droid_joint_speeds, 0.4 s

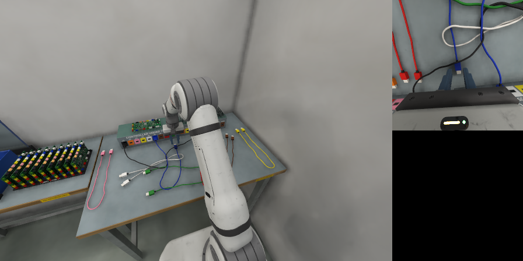R joints -6 35 94 0 52 9, 629 64 54, 0 0 -100, 4 100 0, 27. Torso joints 402. Base. Camera 5 125 644, 74 -23 -64, -30 -96 0

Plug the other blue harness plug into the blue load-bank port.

[0.00, 0.10, 0.08, 0.02, -0.18, -0.08, 0.76, 0.000, 0.000, 0.000, 0.000]
